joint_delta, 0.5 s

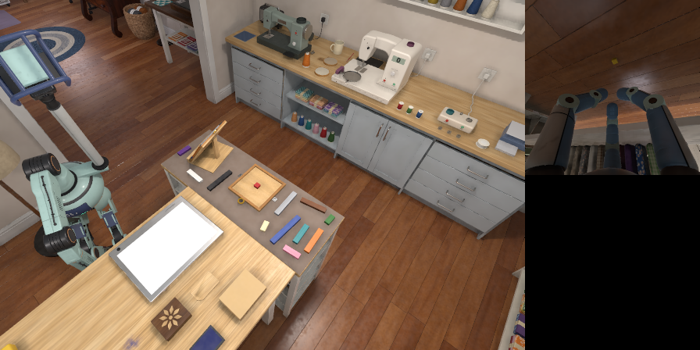R joints 0 95 80 1 -29 -61, 428 -2 342, 41 -1 -91, 46 86 20, 17, tips 0 -16 147, 14 8 147, -15 8 147. Torso joints 210. Base. Camera 1231 588 2126, -56 27 -79, 43 90 0

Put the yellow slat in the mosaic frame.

R500500501500499500501t500500501i500500500m500500500 B539487521
